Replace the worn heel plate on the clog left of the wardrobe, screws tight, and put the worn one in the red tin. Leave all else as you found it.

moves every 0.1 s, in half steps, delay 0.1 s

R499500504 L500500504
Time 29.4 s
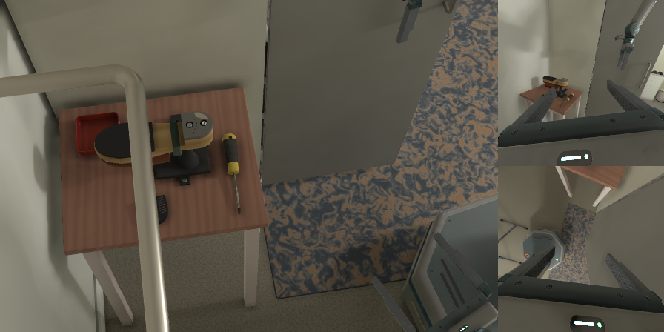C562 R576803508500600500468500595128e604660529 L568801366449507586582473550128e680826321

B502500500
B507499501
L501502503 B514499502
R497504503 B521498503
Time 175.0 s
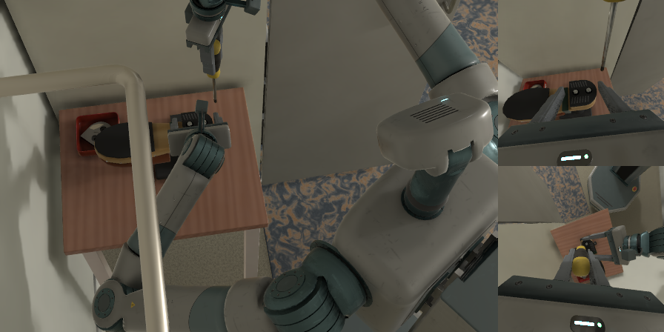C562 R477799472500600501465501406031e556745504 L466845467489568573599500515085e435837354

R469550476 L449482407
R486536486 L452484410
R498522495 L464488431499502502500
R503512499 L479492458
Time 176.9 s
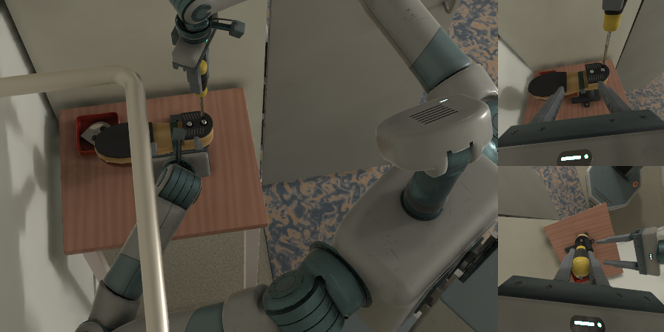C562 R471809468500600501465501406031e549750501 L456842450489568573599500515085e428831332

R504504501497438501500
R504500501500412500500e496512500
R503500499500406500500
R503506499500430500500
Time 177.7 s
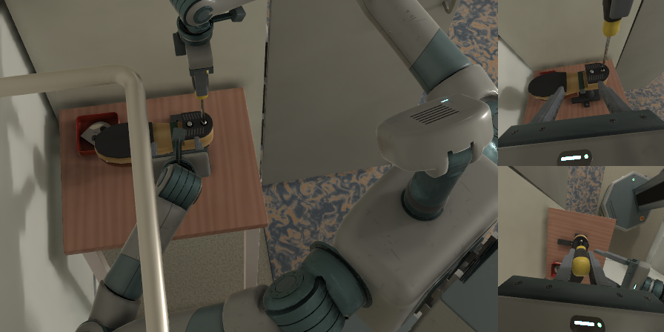C562 R472811468500600500510500401031e549754502 L456842450489568573599500515085e428831332

R504510501500640500500e501488498
R504510501500646500500e500482496
R504510501500648500500
R504510501500648500500
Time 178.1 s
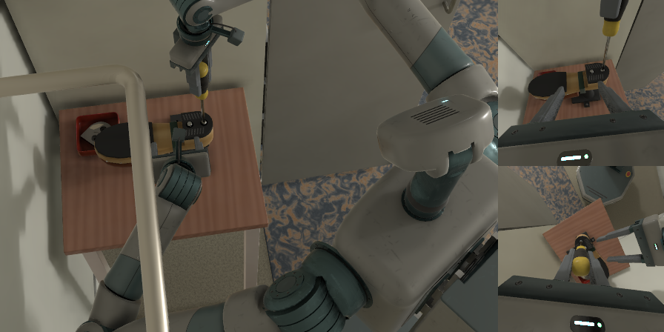C562 R472811468500600500442500419031e549751502 L456842450489568573599500515085e428831332

R504510501501648498500e500486496
R502510501501648498500e498484495
R502510501501650498500e500484496
R504510500501650498500e501484496
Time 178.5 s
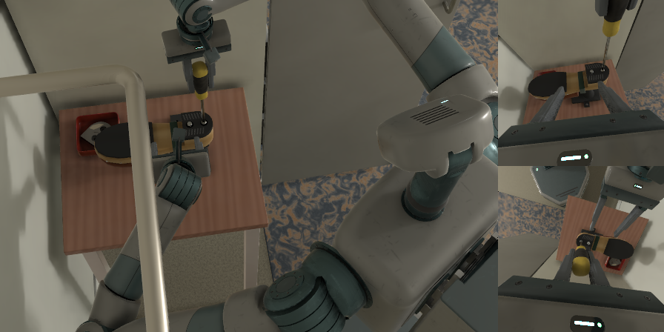C562 R472811468500600500401500485031e550748501 L456842450489568573599500515085e428831332

R504510500501650498500e500480494
R504510500501648498500e502480494
R504510501501648498500e500480494
R504510501499648497500e500480494
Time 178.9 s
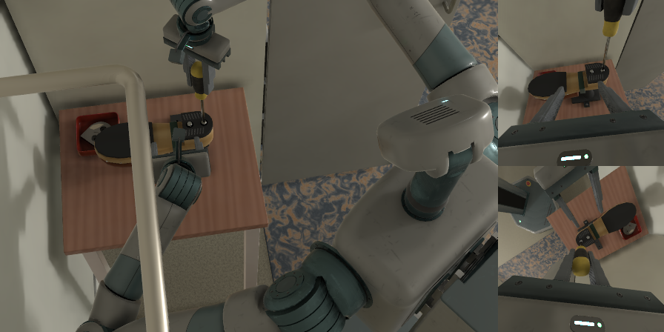C562 R472811468500600500420500560031e550744500 L456842450489568573599500515085e428831332

R504510501499650497500e502482494
R504510500499650497500e501478492
R504510500501650498500e498476489
R504510500501648498500e500474489
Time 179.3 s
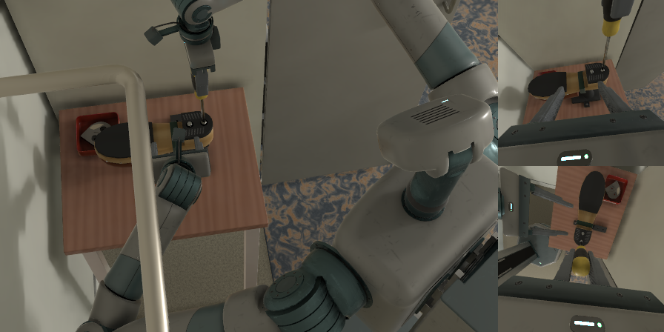C562 R472811468500600499488501599031e551740499 L456842450489568573599500515085e428831332

R504510500498648499500e500474489
R504510500498648499500e500476489
R503510499498650499500e499472487
R503510499498650499500e497470484
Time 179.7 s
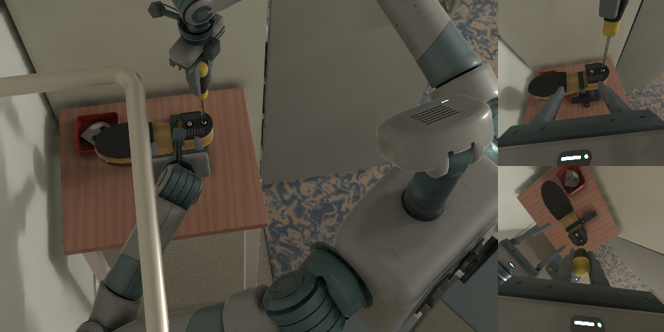C562 R472811468499600499562501578031e552735498 L456842450489568573599500515085e428831332

R503510499498648499500e496468482
R503510499498648499500e497468480
R503510499500648500500e496466477
R503510499500650500500e494466476
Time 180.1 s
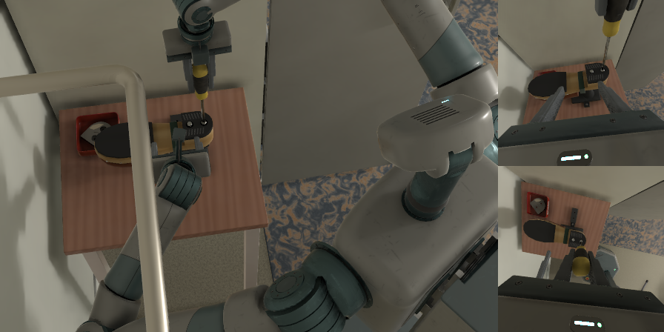C562 R472811468499600500599501510031e552729495 L456842450489568573599500515085e428831332

R503508499500642500500e494466476
R503502499500604500500e498474482
R503494499500554500500
R502492501499480502500
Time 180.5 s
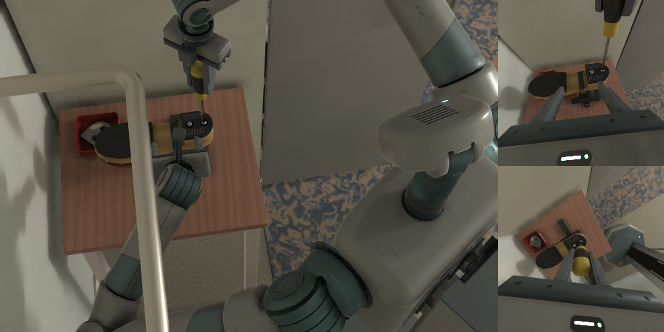C562 R472811468500600500583501445031e551722491 L456842450489568573599500515085e428831332

R502492501499420502500e502524518
R504494500499378502500e502538524
R504496500500358500500
R505498498500350500500e495548524
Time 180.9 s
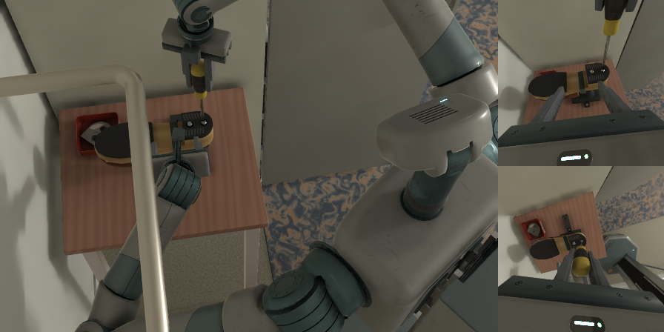C562 R472810468499600500598501481031e552724492 L456842450489568573599500515085e428831332

R502498501500348500500
R504498500500348500500
R504498500500348500500e496542518
R504498500501348503500
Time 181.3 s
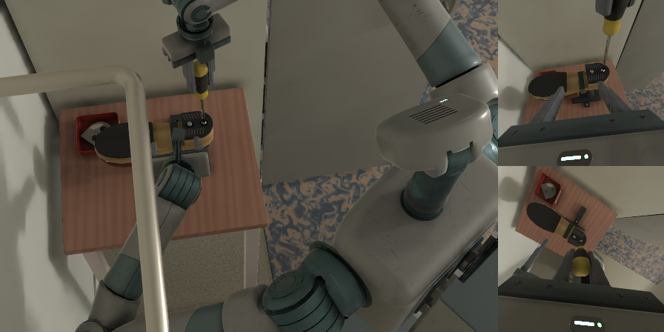C562 R472810468500600499580501560031e552732496 L456842450489568573599500515085e428831332

R503498499501348503500
R504498500502348501500e493540512
R503498499500348500500
R504498501500350500500e491532507
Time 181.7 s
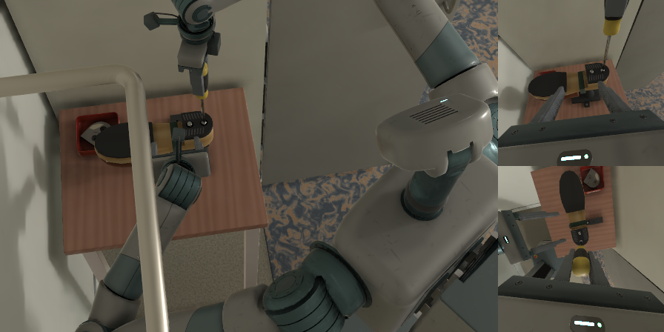C562 R472810468500600499510501599031e551738499 L456842450489568573599500515085e428831332

R504498501500350500500
R504498501502348501500e493528506
R504498500502348501500
R503498499501348503500e492526504
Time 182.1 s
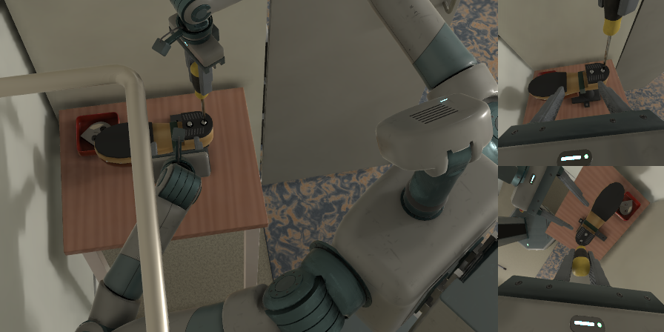C562 R472810468501600500434501575031e551743500 L456842450489568573599500515085e428831332

R503498499500348500500
R502498501500348500500
R503498499500348500500e494528504
R503500499499348502500
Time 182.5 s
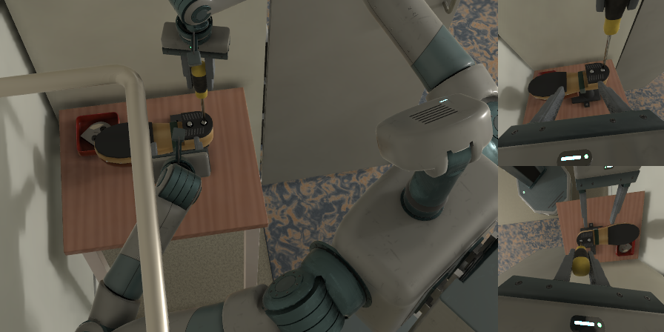C562 R472810468501600500400501502031e550747501 L456842450489568573599500515085e428831332

R504498500499348502500e495520502
R504498500499348502500
R504498500500354500500
R502506501502394501500
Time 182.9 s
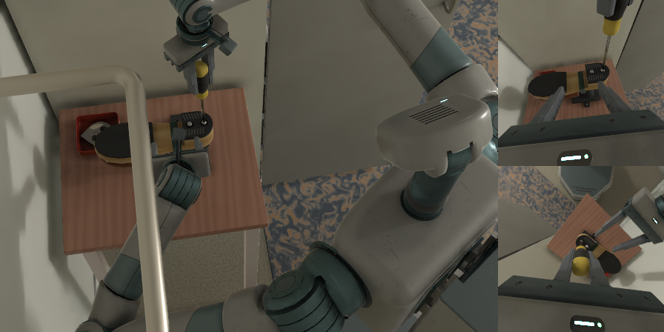C562 R472810468500600500431500428031e549750502 L456842450489568573599500515085e428831332

R502512501500446500500
R503512499500520500500e498502499
R504510501500582500500
R504510501500626500500
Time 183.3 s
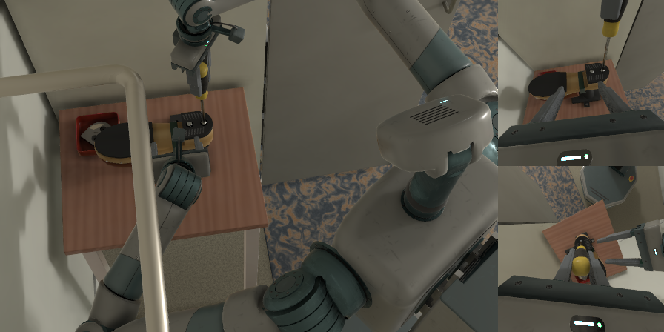C562 R472811468500600500452500412031e549753502 L456842450489568573599500515085e428831332

R504510501500646500500e501488498
R502510501501652498500e500484496
R502510501501654498500e500484496
R502510501501654498500e500486496
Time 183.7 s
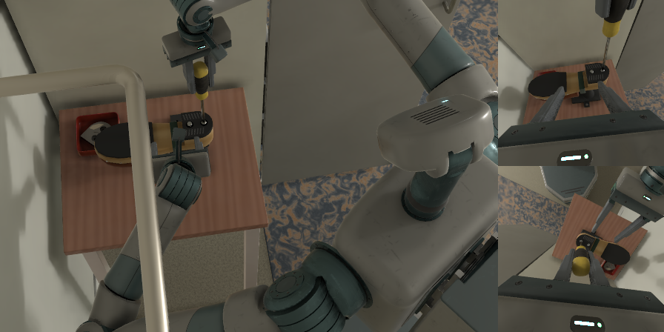C562 R472811468500600500405500469031e550750502 L456842450489568573599500515085e428831332

R504510500501648498500e501484496
R504510501501610498500
hold
hold
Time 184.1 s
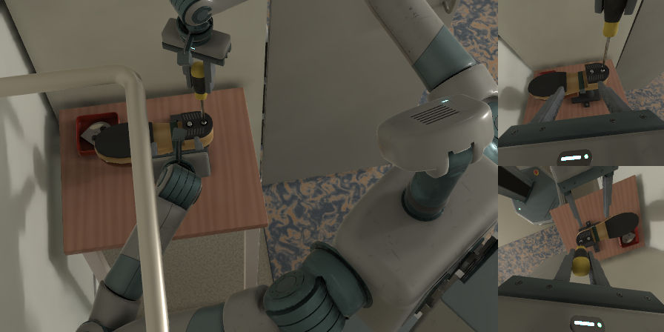C562 R472811468500600500408500540031e550747501 L456842450489568573599500515085e428831332

hold
hold
hold
R504508500500548500500
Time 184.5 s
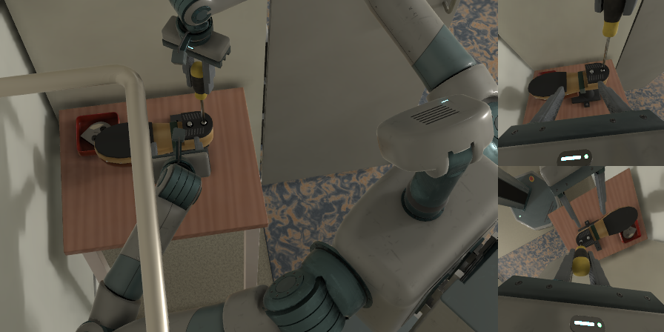C562 R472811468500600500411500545031e550746501 L456842450489568573599500515085e428831332

R504508500500594500500e501492498
R504508500500634500500e500480494
R504508500501648498500e499476491
R504508500499654497500e501476492
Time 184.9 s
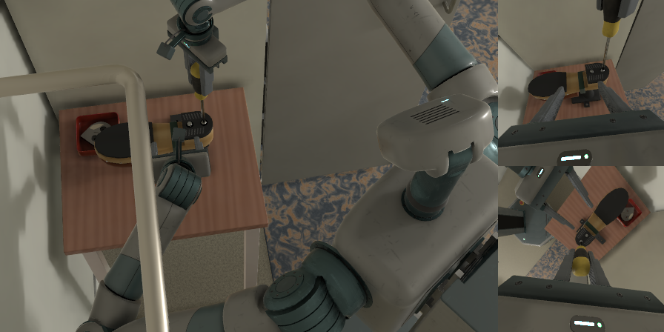C562 R472811468500600499441500581031e551744501 L456842450489568573599500515085e428831332

R504508500499654497500e501476492
R504508501498654499500e501476492
R504508500498654499500e500474489
R503508499498656499500e500474489
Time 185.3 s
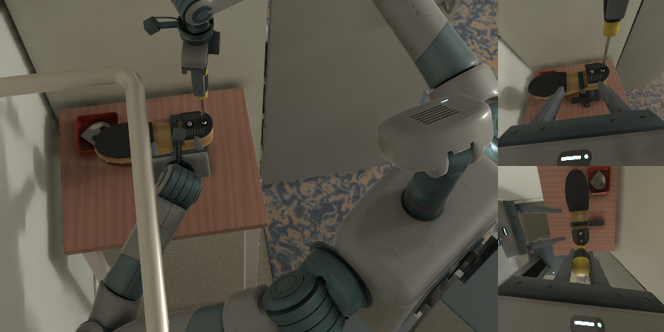C562 R472811468499600499519501598031e551739499 L456842450489568573599500515085e428831332

R503508499498656499500e499472487
R503508499498656499500e497472486
R503508499498654499500e497468484
R503508499498654499500e496466482
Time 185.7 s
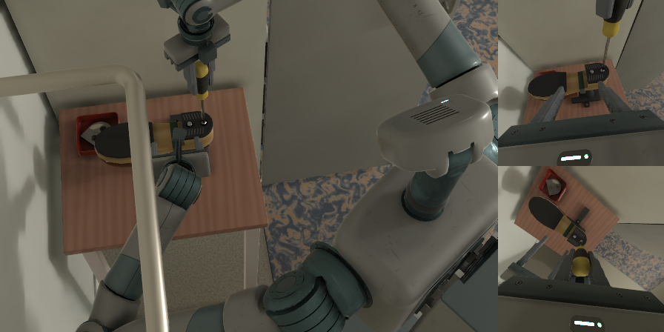C562 R472811468499600500586501552031e552734497 L456842450489568573599500515085e428831332

R503508499498654499500e495466479
R503508499500656500500e496464477
R503506499500648500500e494466476
R503500499500610500500
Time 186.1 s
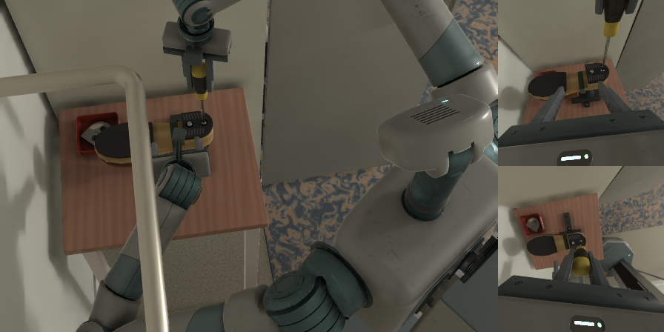C562 R472811468499600500596501472031e552727494 L456842450489568573599500515085e428831332

R503492499500556500500
R502490501499482502500
R503490499499420502500e501524515
R504494500499376502500e501536522
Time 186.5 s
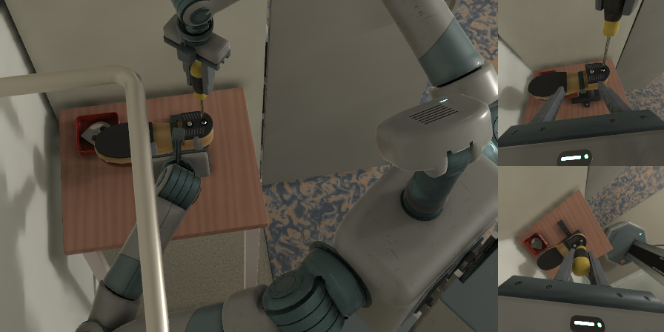C562 R471810468499600500586501449031e552724492 L456842450489568573599500515085e428831332

R504496500500358500500
R504498500500350500500
R504498501502350501500e495544519
R504498500502348501500
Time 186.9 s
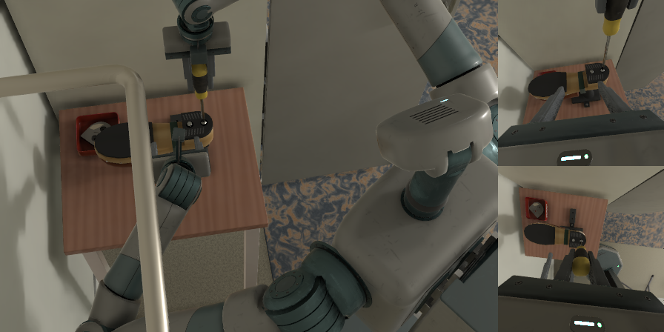C562 R472810468499600499598501522031e552730495 L456842450489568573599500515085e428831332

R503498499502348501500
R503498499500348500500e493540512
R504498500500348500500
R504498501500348500500
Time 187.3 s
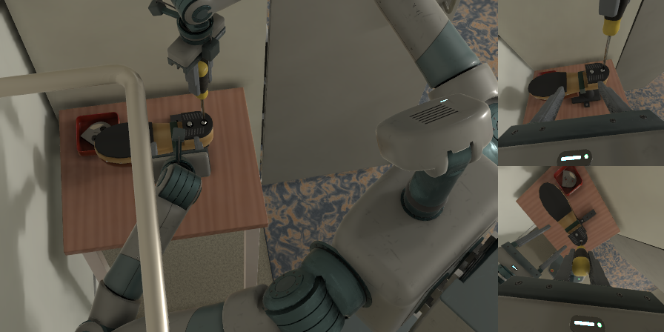C562 R472810468500600499550501587031e552736498 L456842450489568573599500515085e428831332

R504498500500348500500e494538511
R504498500500348500500
R503498499501348503500e493528506
R503498499501348503500
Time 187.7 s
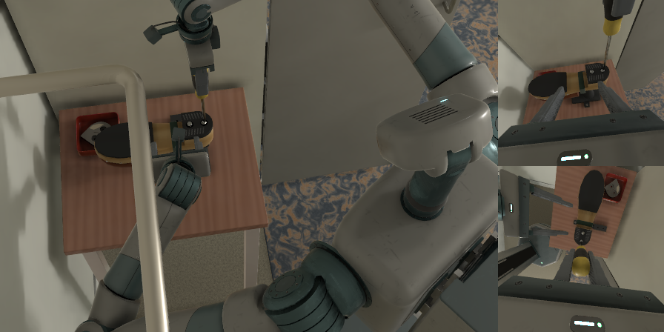C562 R472810468501600499470501595031e551742500 L456842450489568573599500515085e428831332

R502498501501348503500
R504498500500348500500e492528504
R504498501500348500500
R504498500500348500500e493522502
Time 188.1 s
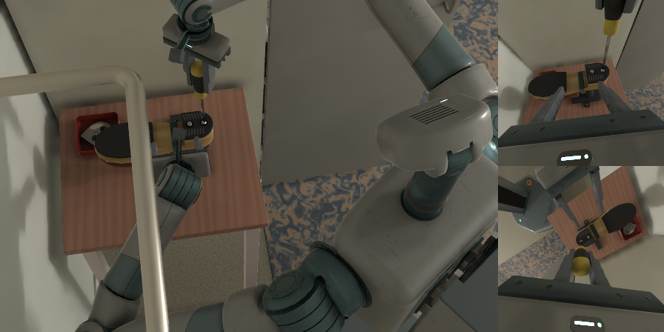C562 R472810468500600500409500542031e550746501 L456842450489568573599500515085e428831332

R503498499502348501500
R502498501501348503500
R503498499501348503500e494526504
R503500499500348500500
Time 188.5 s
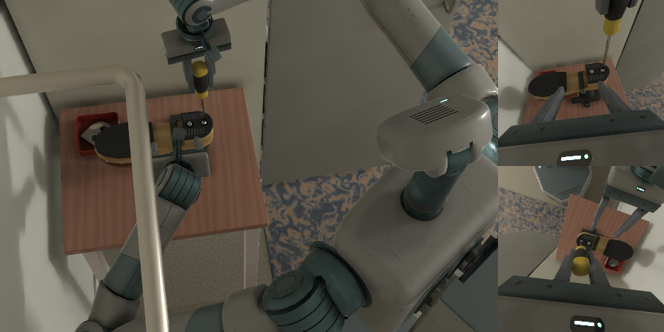C562 R472810468500600500408500461031e549750501 L456842450489568573599500515085e428831332

R504500500500356500500e497520503
R503506499500394500500
R502512501500446500500
R502510501500520500500
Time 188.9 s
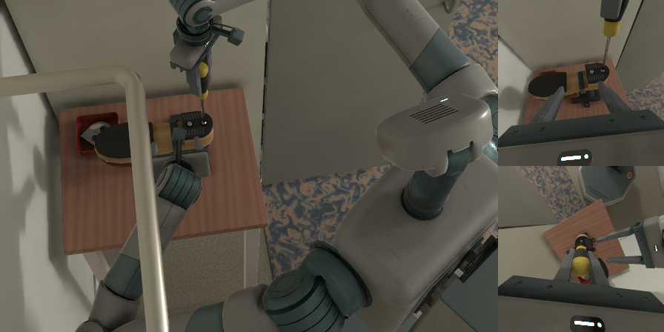C562 R472811468500600500456500410031e549753502 L456842450489568573599500515085e428831332

R504508501500582500500e499494497
R504508501500626500500e501490498
R504508501500646500500e500484496
R504508501501652498500e498484495
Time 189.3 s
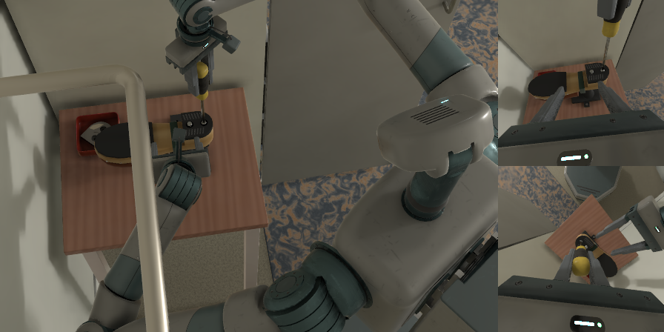C562 R472811468500600500425500434031e549752502 L456842450489568573599500515085e428831332

R504508501501654498500e500484496
R504508501501654498500e498484495
R504508500501656498500e500484496
R504508500501656498500e500484496
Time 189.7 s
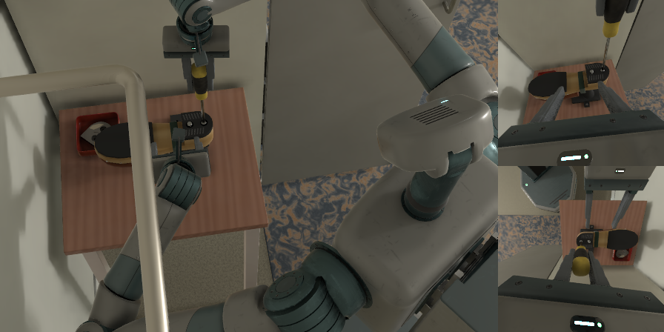C562 R472811468500600500401500510031e550749501 L456842450489568573599500515085e428831332

R504508500501656498500e501484496
R504508500501654498500e500480494
R504508500499654497500e500480494
R504508500499654497500e502480494
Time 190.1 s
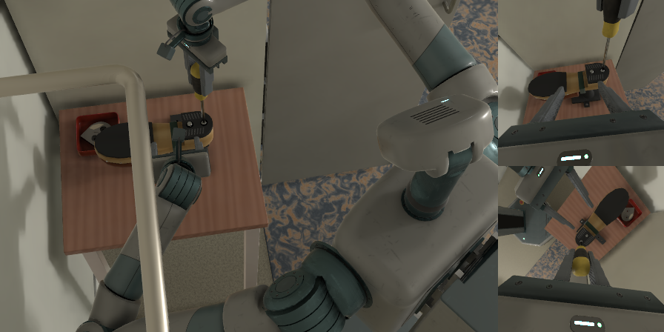C562 R472811468500600500441500580031e550746501 L456842450489568573599500515085e428831332

R504508500498654499500e500480494
R504508500498656499500e501476492
R503508499498656499500e498472489
R503508499499656497500
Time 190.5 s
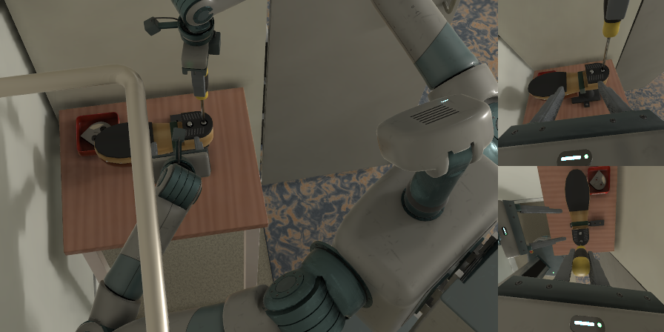C562 R472811468499600499519501598031e551741500 L456842450489568573599500515085e428831332

R503508499499654497500
R503508499498654499500e498474489
R503508499498654499500e500470487
R503508499498656499500e501468485
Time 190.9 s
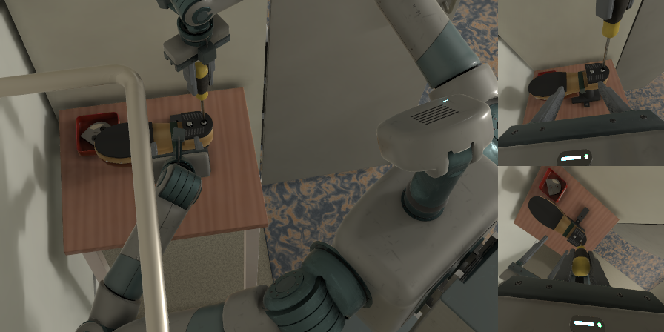C562 R472811468499600500585501552031e551736498 L456842450489568573599500515085e428831332

R503508499500656500500e498466482
R503508499500656500500e497466480
R503506499500648500500e497466480
R503500499500608500500
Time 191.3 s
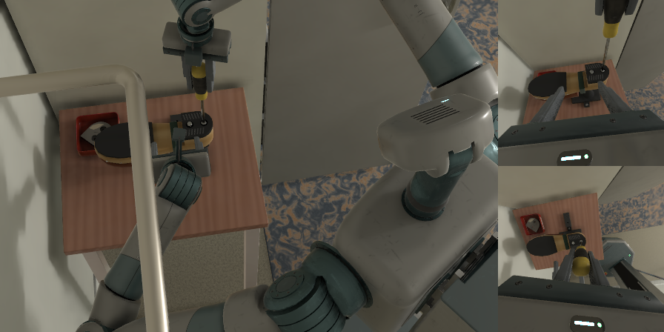C562 R472811468499600500596501472031e552730495 L456842450489568573599500515085e428831332

R503492499499556502500
R502490501499482502500
R503490499499428502500e500520511
R504494500500422500500e498522510
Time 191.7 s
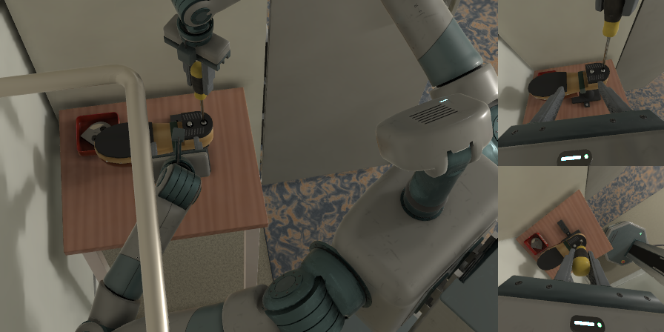C562 R471811468499600500586501449031e552726493 L456842450489568573599500515085e428831332

R504496500500448500500
hold
hold
hold
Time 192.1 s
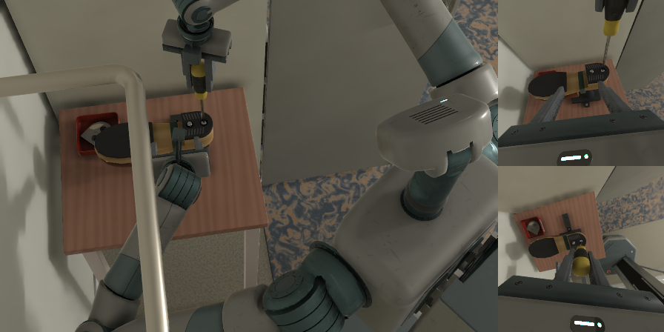C562 R472810468499600500597501475031e552729495 L456842450489568573599500515085e428831332

hold
R504498500500454500500
R504498500500408500500
R504498500500370500500e496540518
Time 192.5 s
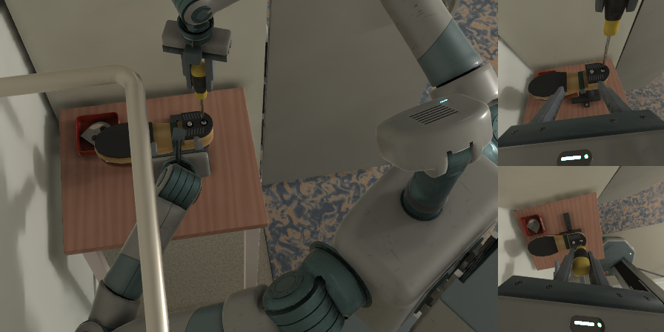C562 R472810468499600500599501486031e552729495 L456842450489568573599500515085e428831332

R504500501500356500500
R504498500502350501500e494538515
R503498499501348503500
R503498499500348500500e494536511
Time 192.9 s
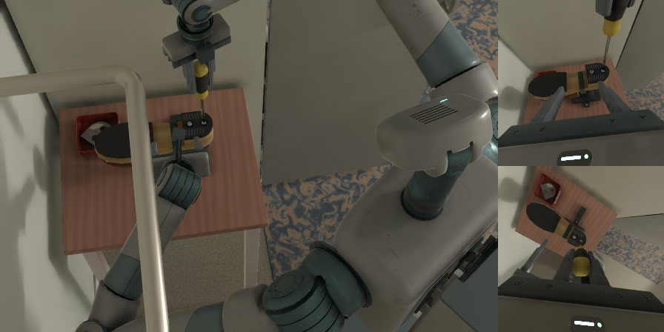C562 R472810468500600499581501559031e552735498 L456842450489568573599500515085e428831332

R504498500500348500500
R504498500500348500500
R504498500502348501500e493534508
R503498499499348502500
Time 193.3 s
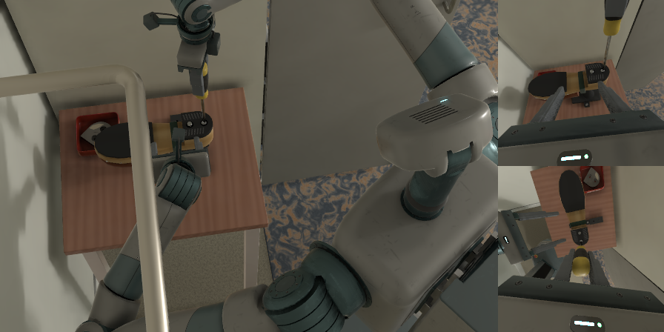C562 R472810468500600499511501599031e551741500 L456842450489568573599500515085e428831332

R502498501502348501500e494528504
R503498499500348500500
R504498501502348501500e493522502
R502498501500348500500
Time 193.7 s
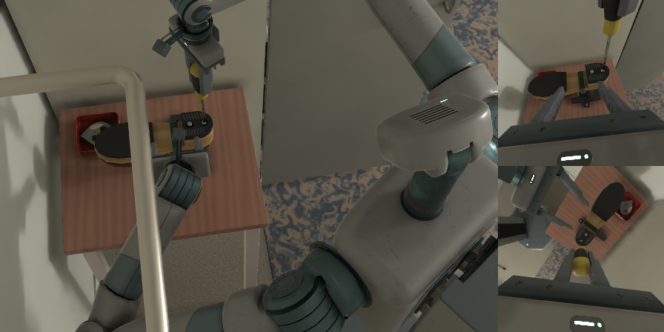C562 R472810468501600500434501575031e550745501 L456842450489568573599500515085e428831332

R504498500499348502500
R504498500499348502500e494526504
R504498501499348502500
R503498499502348501500
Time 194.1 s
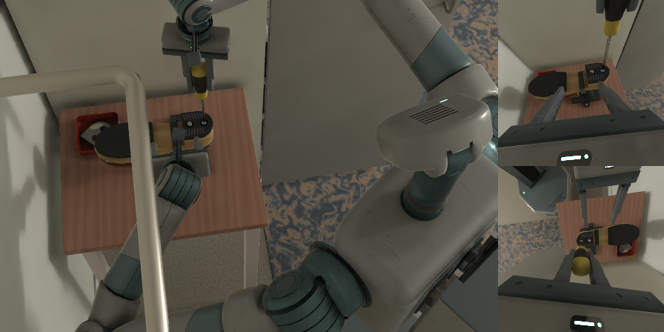C562 R472810468500600500400500502031e550749501 L456842450489568573599500515085e428831332

R503498499502348501500e497524503
R503498499502348501500
R503500499500356500500e497514501
R504506500500394500500
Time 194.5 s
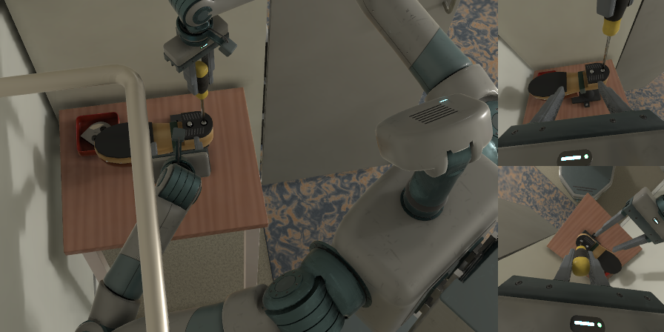C562 R472811468500600501431501428031e549753502 L456842450489568573599500515085e428831332

R504510501500446500500
R504510501500520500500
R504508501500582500500
R504508501500626500500
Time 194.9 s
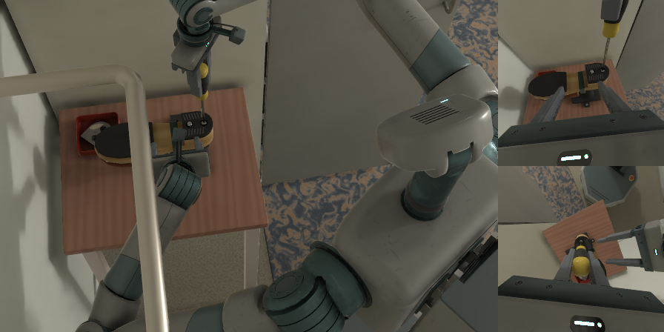C562 R472811468500600500452500412031e549754502 L456842450489568573599500515085e428831332

R504508501501646498500e501492498
R502508501501652498500e500484496
R502508501501654498500e500482496
R504508500501654498500e500482496
